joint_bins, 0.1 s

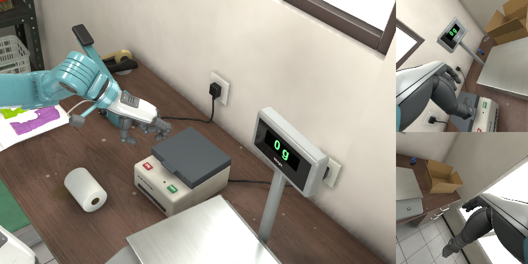R joints 121 13 -83 103 79 -97 89, 450 11 428, 0 0 -100, 100 0 0, 96, tips 15 -12 123, 21 106 124, 4 106 125. L joints -11 53 44 142 41 -98 37, 364 473 291, 15 14 -98, -87 -44 -20, 25, tips 16 -18 111, 17 -74 107, 6 -44 73. Torso joints 312. Camera 771 -192 1016, -30 69 -66, 89 46 8

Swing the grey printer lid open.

128 128 128 128 128 128 128 255 128 128 128 128 128 128 128 128 128 121 116 120 124 103 140 132 73 128 133 129 128 123 130 128 128 129 128
